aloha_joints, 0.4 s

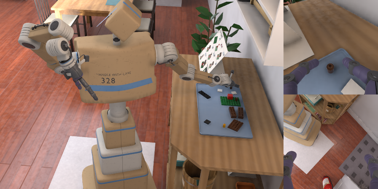R joints 150 28 -114 80 -84 63 122, 370 -193 1286, 2 40 -92, 92 36 18, 126, tips 0 -74 146, 0 74 147. L joints -30 32 68 52 17 -47 148, -193 861 824, -53 63 -57, 77 64 0, 44, tips 0 31 146, 0 -30 147. Torso joints 527. Base. Camera 1524 -268 2058, -80 22 -57, 25 97 2
[-0.515, 0.560, 1.179, 0.900, 0.301, -0.823, 2.580, 0.35, 0.000, 0.031, 0.146, 0.000, -0.030, 0.147, 2.612, 0.489, -1.995, 1.404, -1.461, 1.095, 2.127, 1.00, 0.000, -0.074, 0.146, 0.000, 0.074, 0.147, 0.527, 0.000, 0.000, 0.000]

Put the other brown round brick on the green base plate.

[-0.494, 0.568, 1.170, 0.859, 0.309, -0.795, 2.591, 0.29, 0.000, 0.025, 0.146, 0.000, -0.025, 0.147, 2.612, 0.489, -1.995, 1.404, -1.461, 1.095, 2.127, 1.00, 0.000, -0.074, 0.146, 0.000, 0.074, 0.147, 0.527, 0.000, 0.000, 0.000]
